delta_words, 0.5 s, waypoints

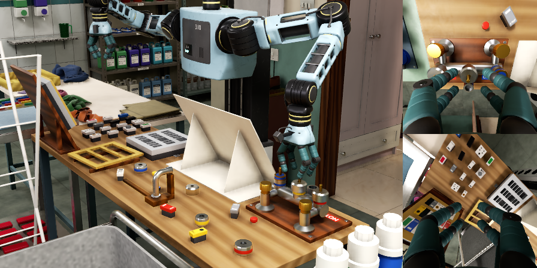R -399 329 2070, 0 100 0, 97 0 -26, 27, tips 19 -22 131, 19 22 131, -19 22 131, -19 -22 131. L 263 537 1339, 0 100 0, -59 0 81, 41, tips 19 29 130, 19 -28 131, -19 -29 131, -19 28 131. Base. Camera 684, 0 31 95, 100 1 0

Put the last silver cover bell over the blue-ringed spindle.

R right 0 tipaway 0t500500500i500500500m500500500r500500500 L left 108 up 23 near 4 tipaway 0 open 4t499502500i500497500m500498500r500502500 B500500500
